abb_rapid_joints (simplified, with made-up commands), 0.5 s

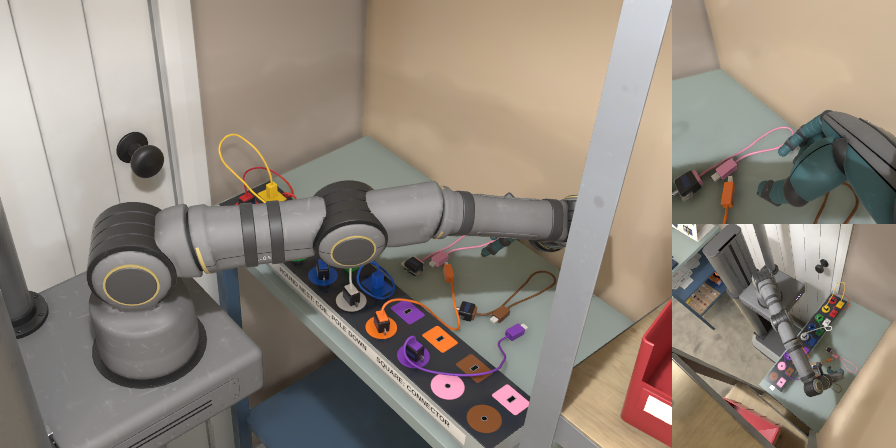R joints 31 78 9 26 37 86 -47, 580 -125 932, -37 51 -78, 88 46 -12, 21, tips 12 16 105, 12 63 105, 5 37 62. Torso joints 583. Base. Camera -251 -778 1838, 48 59 -65, 78 -62 1
MoveAbsJ [31.3,78.2,8.9,25.9,36.6,86.2,-46.7], v10, fine, tool0;
g_MoveTo 21.2;
Set_thumb [12.4,15.9,104.6];
Set_index [12.4,62.7,105.3];
Set_middle [5.4,36.8,62.1];
Set_torso [582.5];
Set_base [0.0,0.0,0.0];

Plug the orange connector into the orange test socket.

MoveAbsJ [34.4,91.9,19.8,13.8,33.6,99.1,-63.0], v150, fine, tool0;
g_MoveTo 21.5;
Set_thumb [12.5,15.3,104.7];
Set_index [12.3,62.5,105.3];
Set_middle [5.4,37.1,61.7];
Set_torso [589.0];
Set_base [0.0,-0.2,0.0];
